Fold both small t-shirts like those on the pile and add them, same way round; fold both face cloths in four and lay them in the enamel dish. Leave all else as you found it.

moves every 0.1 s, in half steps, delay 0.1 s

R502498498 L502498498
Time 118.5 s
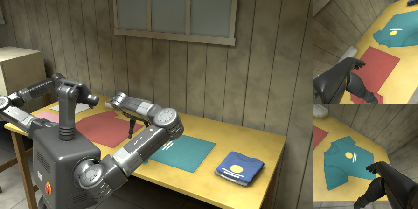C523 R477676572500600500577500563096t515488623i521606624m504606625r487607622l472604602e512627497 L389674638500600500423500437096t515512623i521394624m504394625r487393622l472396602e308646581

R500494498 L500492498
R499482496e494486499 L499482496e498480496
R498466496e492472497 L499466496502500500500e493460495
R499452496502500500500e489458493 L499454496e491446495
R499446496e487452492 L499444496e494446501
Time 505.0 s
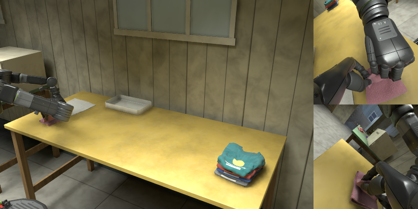C523 R306716698488594533427469561001t515537625i521553626m505553626r487548622l472550610e372662606 L319716714470595500418474551001t517465625i522449626m509449625r488453622l472451609e242647711

R492506499 L493506505
R494504499
hold
hold
hold
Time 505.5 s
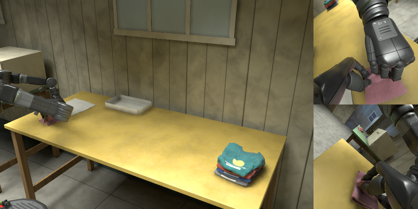C523 R305717699488594533427469561001t515537625i521553626m505553626r487548622l472550610e371663606 L318717715470595500418474551001t517465625i522449626m509449625r488453622l472451609e242647711

R499500496500500498500t505541478i497476489m499489494r500502500l500502500 L500498500500500498500t503461479i497522489m496510494r499497501l499498500
R503498494498500496500t502519491i499494496m499502497r500508500l499509501 L504496498498500496500t500482492i499500499m496497499r500491501l497487502
R505498491495500495500t500492499i500515500m499516500r499522500l499521501 L505496495497500494500t499508499i500481501m498481501r499475501l499475501
R505496491495500495500t500481499i499521499m501521500r499523499l500522500 L505496493497500494500t499520500i500476499m500477500r499473500l501474499
R505496491495500495500t501478500i499522498m501520500r501517499l501515499 L503496494497500494500t498526501i499477497m500480499r501481499
R505494493497502494500t500485500i500513499m500510499r501509499l502507499 L503496494495500495500t499516501i499488499m499489500r501491499l502492499
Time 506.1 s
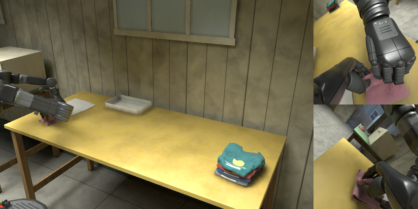C523 R307717697490595530426473562029t515526624i521569626m504570626r486570622l471571611e372662606 L320717714473596499417477551032t516475624i521429626m504429625r486427623l471425610e242648710

R505494495497500494500t500496500i500503500m500503500r501504500l502505499 L505494493495500495500t500505500i500497500m500496500
R505496495495500495500 L505494493497500494500t500499500
R505496495495500495500m500499500 L505494491497500494500i500502500
R503496494495500495500l500501500 L505496491497500494500
R503494496495500495500 L505496493497500494500
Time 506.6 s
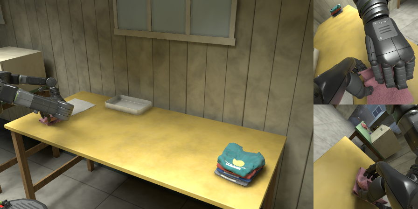C523 R309717696495596527425478563043t515518624i521576625m504576625r487576622l473578609e373661606 L322716712477597495416483552047t515484624i521422625m504422625r487422622l473420610e241649710

R505494495495500495500 L505496493497500494500
R505494493497500494500 L503494496495500495500
R505494491497500494500 L501494496495500495500
R505492491496502497500 L498492498497500492500
R505490491496502497500 L496490499497500492500
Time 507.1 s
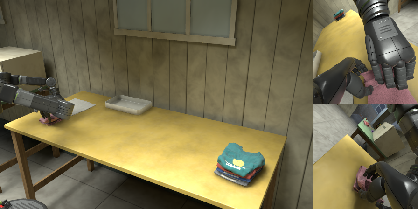C523 R311716694499597524424484563043t515518624i521575625m504575625r487576622l473578609e373659606 L324716711482598492416489553046t515484624i521423625m504422625r487422622l473420610e240650711

R507488489496504497500 L496488499497500492500
R507484489496508499500 L496486499497502492500
R508482487496510499500 L494484499499502492500e487494510
R506480483496512499500 L494484501499502492500
R508480481496514499500 L492482501499502492500
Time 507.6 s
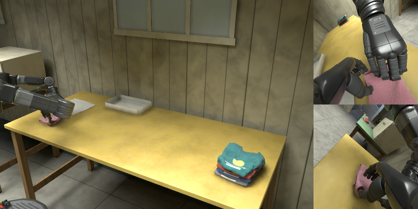C523 R313712691502598520428488568043t515518624i521575625m504575625r487576622l473578609e375657603 L323713711489599491416496554046t515484624i521423625m504422625r487422622l473420610e236650713

R508478481496514501500 L490482503499502492500
R510480483496514502500 L486484504499502492500
R512484480497516504500 L482488504499502492500
R512484480499516504500 L480490505499502492500
R512484480499516504500 L482492504499502492500
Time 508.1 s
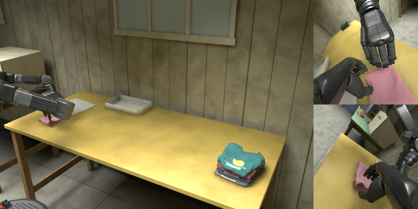C523 R316708686503599516438489578043t515518624i521575625m504575625r487576622l473578609e377656597 L321709712496599490417502555046t515484624i521423625m504422625r487422622l473420610e230650715

R514486482499518504500 L482494504499500492500
R514486482499518504500 L481496507499500492500
R514486482499518504500e507490477 L480496505499502492500
R514486482499518504500 L480496505499502494500
R514488484501516504500 L482496504499502494500
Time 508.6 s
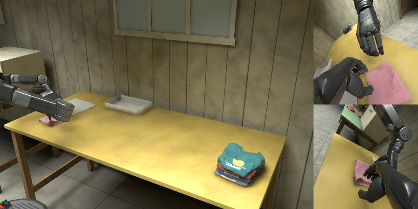C523 R320705682501599515452487587043t515518624i521575625m504575625r487576622l473578609e378655591 L317708713502599489417508556046t515484624i521423625m504422625r487422622l473420610e223652716

R516488484501518504500 L480496505499502494500
R516488486501518504500 L480498503497502492500
R518490486501518504500 L480498505497500492500
R519490488500518502500 L482498504499500494500
R519492488500518502500 L482498502499502494500
